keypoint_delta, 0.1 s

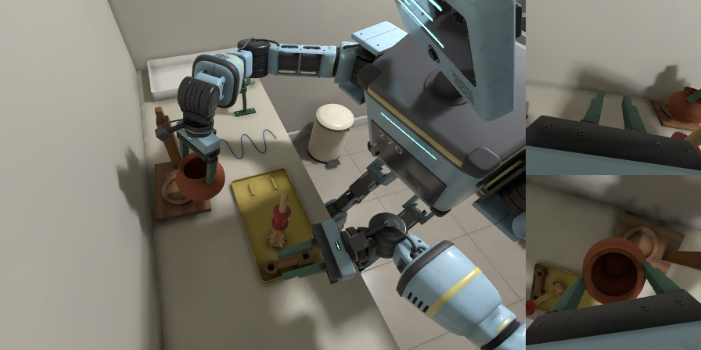R -160 571 426, -16 97 -18, -73 0 69, 96. L 61 536 159, -95 20 -22, -23 0 97, 32. Base. Camera 765, 2 82 58, 100 -3 0

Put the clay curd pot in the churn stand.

R501498500492501506507500493 L501500500 B506499500
